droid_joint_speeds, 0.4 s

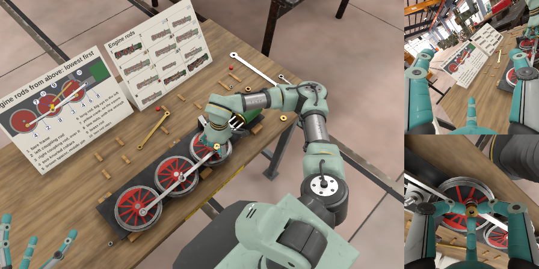R joints 69 55 -74 117 -139 115 107, 429 -268 74, 0 1 -100, -11 99 1, 23, tips 0 -20 132, 17 9 132, -16 9 132. L joints 19 32 35 123 -115 99 -145, 459 307 315, 68 -73 -7, -74 -68 -1, 142, tips 0 82 147, 71 -41 147, -71 -41 147. Torso joints 369. Base. Camera 38 170 1071, 39 -37 -84, -69 -73 0

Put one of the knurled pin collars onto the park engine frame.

[0.26, 0.02, -0.35, 0.00, 0.20, -0.25, -1.77, 0.80, 0.000, 0.000, 0.000, 0.003, 0.000, 0.000, -0.004, 0.004, -0.001, 0.00, 0.00, 0.00, 0.00, 0.00, 0.00, 0.00, 0.00, 0.000, 0.000, 0.000, 0.000, 0.000, 0.000, 0.000, 0.000, 0.000, 0.000, 0.000, 0.000, 0.000]
